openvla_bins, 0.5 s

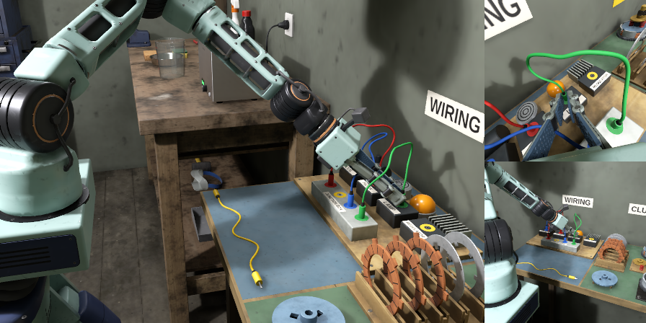R 308 64 980, 75 66 5, -28 39 -88, 11. Base. Camera 516, -1 -92 -39

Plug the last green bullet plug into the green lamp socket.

128 119 124 128 128 128 44 128 128 128
